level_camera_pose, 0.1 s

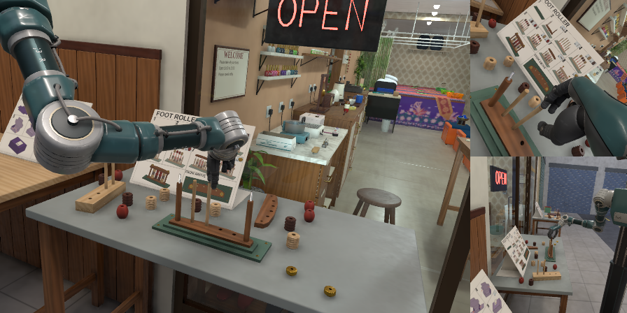R -27 334 890, -1 98 21, -11 -21 97, 21, tips 15 29 124, 24 65 126, 6 65 125, -10 40 66, -21 39 59. Base. Camera 504, 3 28 96, 100 -9 0
R493583473499598521489479597021t500500500i500500500m500500500r500500500l500500500 B500500500

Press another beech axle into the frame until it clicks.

R493585473498598521489479597020l499500500
